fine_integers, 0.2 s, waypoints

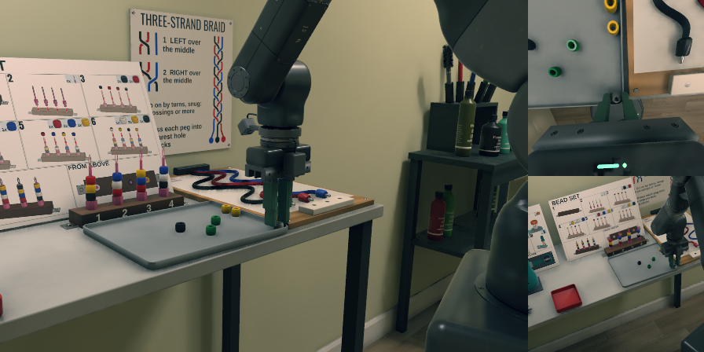R 474 -170 28, 0 0 -100, -27 -96 0, 21. Camera 96 579 272, 47 -86 -20, -88 -48 3
47447,-17001,2781,31097,-4319,-54,2083

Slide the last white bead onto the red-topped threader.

47591,-16513,2816,31093,-4317,-35,2083
